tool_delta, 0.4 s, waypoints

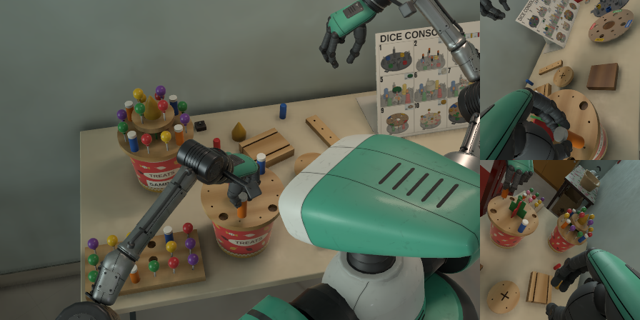R 231 769 1029, 1 100 0, -98 1 -21, 22, tips 15 28 125, 24 65 126, 7 65 126, -10 40 66, -22 40 59. L 2 888 720, -1 100 0, -60 -1 -80, 13, tips 15 -32 124, 23 -59 125, 6 -60 125, -10 -43 56, -22 -42 51. Base. Camera 1126, 0 73 68, 100 0 0

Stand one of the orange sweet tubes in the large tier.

R500500500t500500500m500500500l501500500 L533438500501501505488t502487496i499506498m500504499r500500500l500500500 B500500500
